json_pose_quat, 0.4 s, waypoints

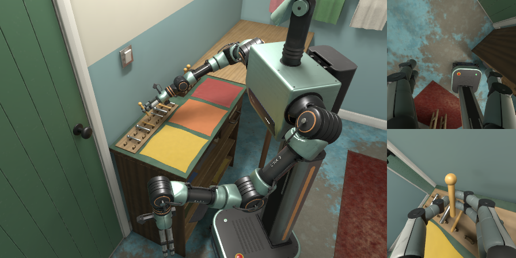R 528 -474 906, 87 15 -46, -9 -89 -44, 5, tips 0 -10 144, 12 12 146, -12 12 146. L 545 237 894, 0 0 -100, 0 -100 0, 126, tips 0 75 145, 12 -74 147, -12 -74 147. Base. Camera 581 764 1828, -19 -73 -66, -97 24 1
{"right": {"position": [0.528, -0.474, 0.906], "rotation": [0.175, -0.841, 0.153, -0.488], "gripper": 0.005, "thumb": [0.000, -0.010, 0.144], "index": [0.012, 0.012, 0.146], "middle": [-0.012, 0.012, 0.146]}, "left": {"position": [0.545, 0.237, 0.894], "rotation": [0.001, -1.000, 0.000, 0.000], "gripper": 0.126, "thumb": [0.000, 0.075, 0.145], "index": [0.012, -0.074, 0.147], "middle": [-0.012, -0.074, 0.147]}, "base": [0.000, 0.000, 0.000]}

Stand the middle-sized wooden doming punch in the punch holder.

{"right": {"position": [0.450, -0.582, 0.911], "rotation": [0.044, -0.752, 0.197, -0.628], "gripper": 0.000, "thumb": [0.000, 0.008, 0.135], "index": [0.012, -0.004, 0.139], "middle": [-0.012, -0.005, 0.138]}}
